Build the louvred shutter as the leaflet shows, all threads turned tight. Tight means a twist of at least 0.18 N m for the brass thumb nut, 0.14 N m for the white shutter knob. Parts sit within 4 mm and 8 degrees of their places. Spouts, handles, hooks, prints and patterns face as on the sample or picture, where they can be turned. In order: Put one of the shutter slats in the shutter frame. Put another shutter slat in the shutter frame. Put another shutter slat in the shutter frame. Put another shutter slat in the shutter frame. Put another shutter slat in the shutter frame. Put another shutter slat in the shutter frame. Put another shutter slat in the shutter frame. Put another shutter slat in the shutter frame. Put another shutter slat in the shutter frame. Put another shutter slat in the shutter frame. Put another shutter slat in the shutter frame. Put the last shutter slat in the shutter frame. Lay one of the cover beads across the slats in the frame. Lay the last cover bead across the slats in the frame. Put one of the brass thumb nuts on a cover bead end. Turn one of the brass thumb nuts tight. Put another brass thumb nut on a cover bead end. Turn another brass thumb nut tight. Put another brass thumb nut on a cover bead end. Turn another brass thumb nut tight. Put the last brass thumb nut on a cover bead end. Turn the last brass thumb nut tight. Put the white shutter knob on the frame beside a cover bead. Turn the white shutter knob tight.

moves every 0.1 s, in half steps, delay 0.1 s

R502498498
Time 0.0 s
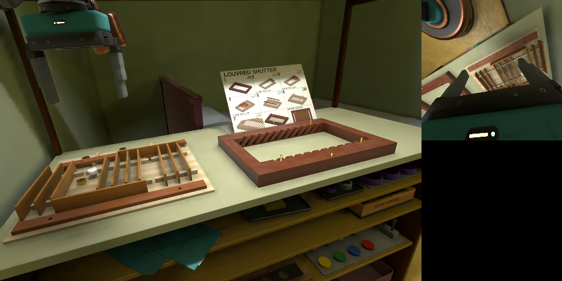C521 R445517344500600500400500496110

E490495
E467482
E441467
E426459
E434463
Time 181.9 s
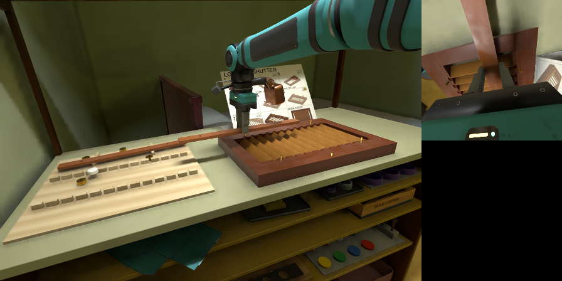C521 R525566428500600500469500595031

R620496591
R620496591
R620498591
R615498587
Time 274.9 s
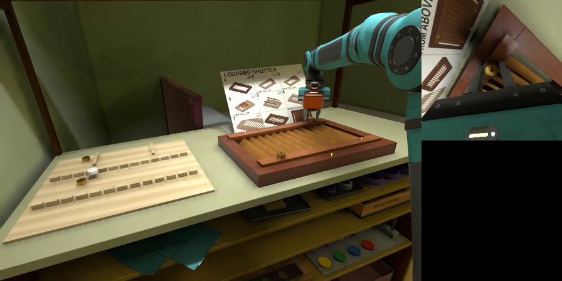C521 R599574470500600500591500459034

R499498498500630500500
R499498498500642500500
R500498497500646500495
R499498497500646500500
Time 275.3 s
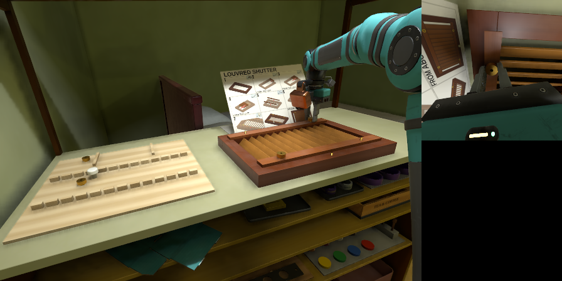C521 R599574470500600500547500412024

R499498497500648500500
R499498496500648500500
R500498496500648500500
R499498496500646500500
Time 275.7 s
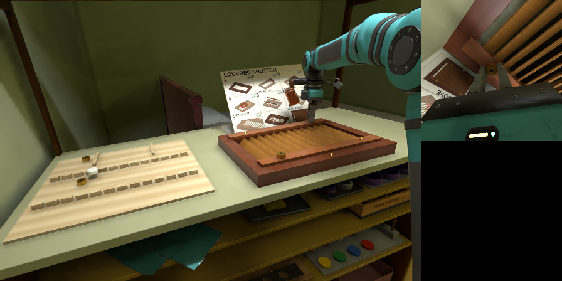C521 R599574470500600500468500405024

R500498496500646500500
R499498496500646500500
R498498496500648500500
R498498496500648500500
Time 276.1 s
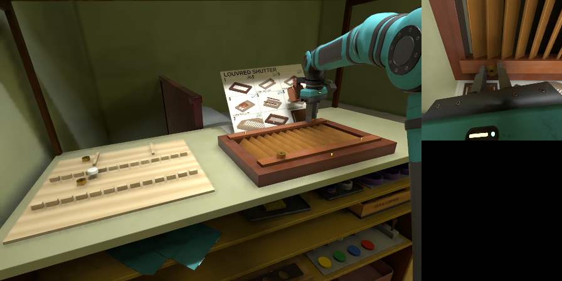C521 R599574470500600500410500457024

R499498497500648500500
R498498498500646500500
R498498498500646500500
R499498498500646500500
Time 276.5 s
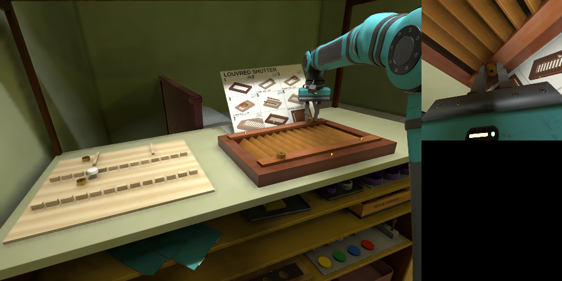C521 R599574470500600500407500536024

R499498498500648500500
R499498498500648500500
R500498497500648500500
R499498497500646500500
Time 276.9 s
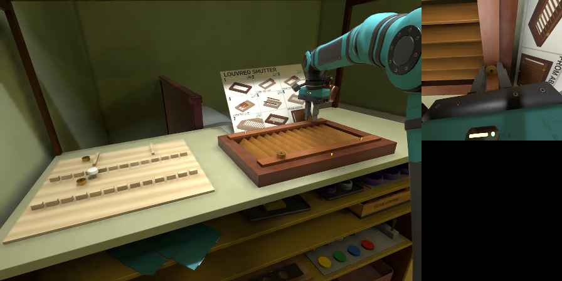C521 R599574470500600500462500592024

R499498498500646500500
R498498496500646500500
R500498496500648500500
R499498496498648501500
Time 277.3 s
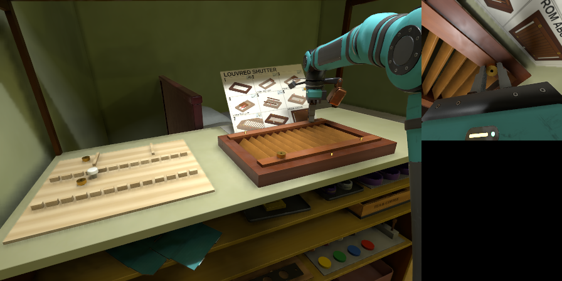C521 R599574470500600501540499592024

R500498496498648501500
R499498496498632501500
R498498496499556502500
R498498495499470502511
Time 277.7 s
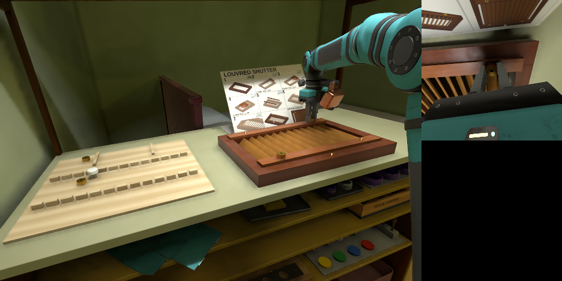C521 R599574470500600500593500537024

R499498496500398500500
R500498496500364500500
R498496499500354500500
R499496499500352500500
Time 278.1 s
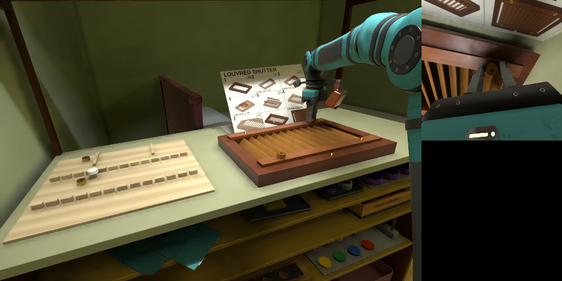C521 R599574470500600500565500576035

R499496498500354500500
R499498498502354499500
R500498498502354500500
R498498498502352500500
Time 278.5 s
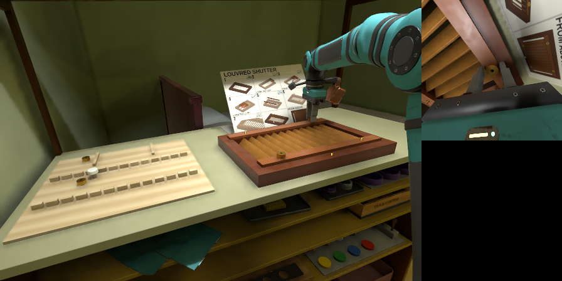C521 R599574470500600500491500600035

R498496498500352500500
R499496497500352500500
R499496497500354500500
R499498499500354500500
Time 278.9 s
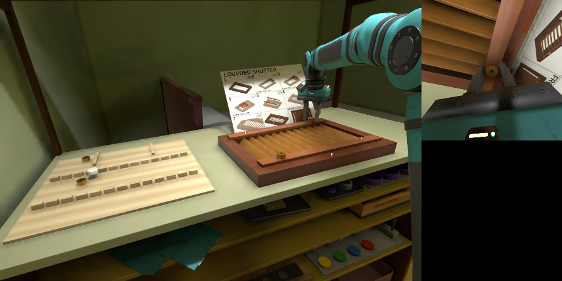C521 R599574470500600500421500561035

R499498498502354499500
R499498498502354499500
R500498498502352502500
R500496498500352500500
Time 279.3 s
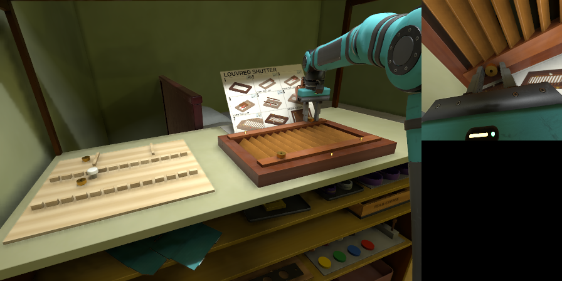C521 R599574470500600500401500486035

R500498498500352500500
R499498497500354500500
R500498497500354500500
R499496498500354500500
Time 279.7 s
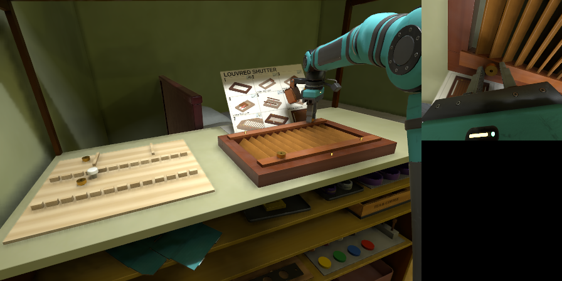C521 R599574470500600500442500418035

R499496498500354500500
R499496498500354500500
R500498498500354500500
R500498498500352500500
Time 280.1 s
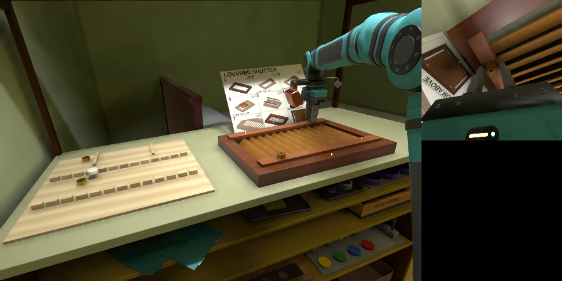C521 R599574470500600500519500402035

R499498498500352500500
R498498499500360500500
R498496499500398500500
hold
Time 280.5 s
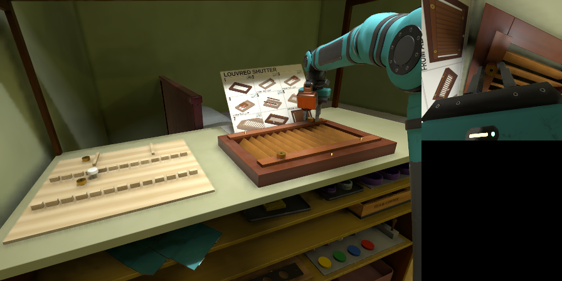C521 R599574470499600500583501445035

R499498498499478498500
hold
R499498498
hold
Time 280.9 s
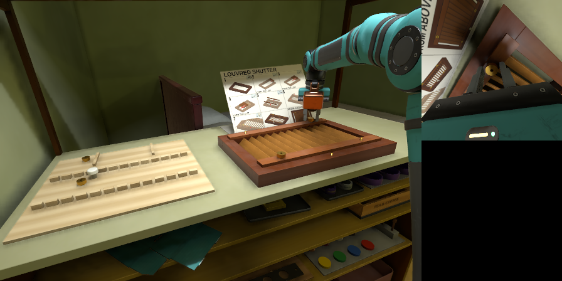C521 R599574470500600500591500459035

R499496498502524499486
R499496498500568500500
R499496498500610500500
R499496498500636500500
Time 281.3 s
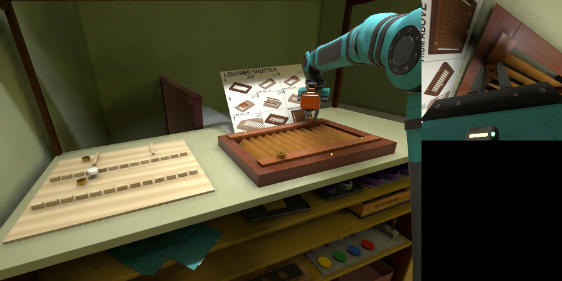C521 R599574470500600500582500443024

R499496498500644500500
R500496497500646500496
R499496497502646501500
R499498498502646501500
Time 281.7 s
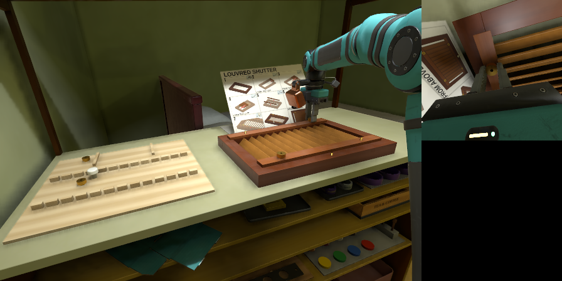C521 R599574470500600499518499402024

R498498496500646500500
R500496496500648500500
R499496496500648500500
R500496496500648500500
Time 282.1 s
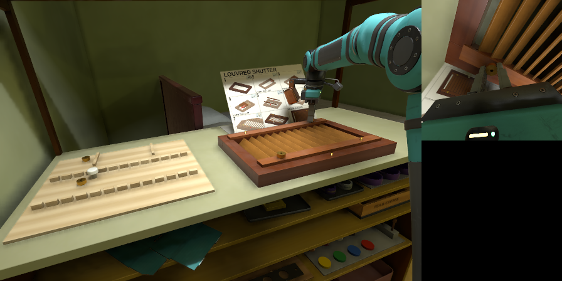C521 R599574470500600500442500419024

R499496496500646500500
R498498496500646500500
R498498495500646500500
R499496496498648500500
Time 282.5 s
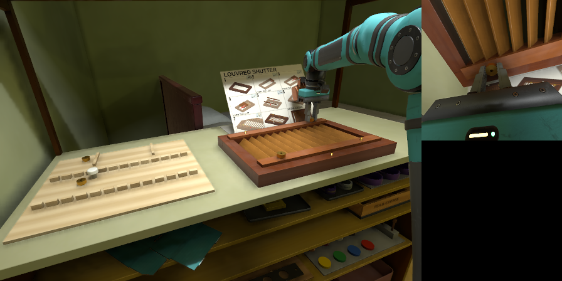C521 R599574470500600501401500486024

R498496496498648500500
R499498496498648500500
R499498496500646500500
R498496497500646500500
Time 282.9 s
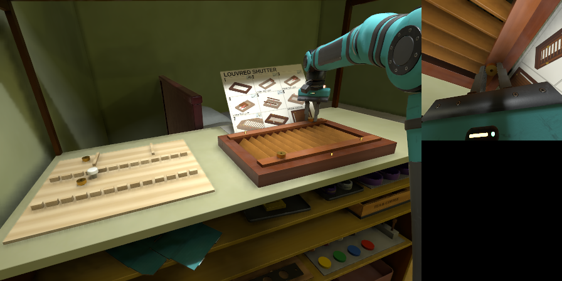C521 R599574470500600500422500562024

R499496496500646500500
R498498496499646502500
R497498497499648502500
R497498495498648502500
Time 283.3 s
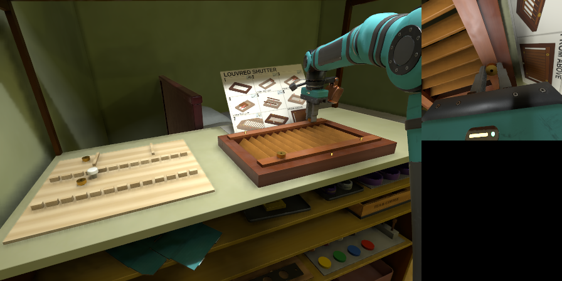C521 R599574470500600501490499600024

R498498496498648500500
R497498497498646500500
R498498496498646501500
R498498497498646501500
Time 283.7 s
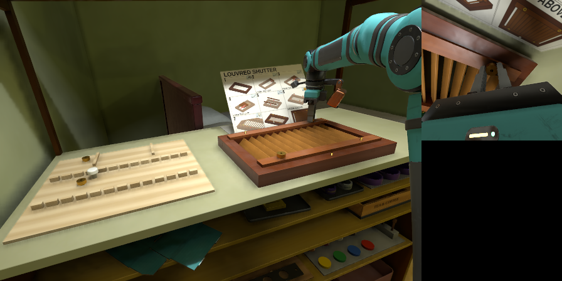C521 R599575470500600501566500575024

hold
R498498496499514502500
R497496497500430500511
R497498497500378500500
